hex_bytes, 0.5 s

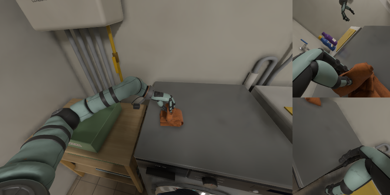R 503 322 91, 0 100 0, -20 0 98, 57, tips 13 4 105, 18 74 105, 3 74 105. L 79 377 360, 39 92 -5, -91 39 13, 4, tips 14 -25 106, 22 -40 105, 4 -44 107. Base. Head 24 28. Camera 1304, -5 63 77, 100 9 0

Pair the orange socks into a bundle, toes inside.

8008008008008008004A58008008008008008008008008007F695C84392B7FA7FBF1D7EC9218518187028417F96FD831800800800800800
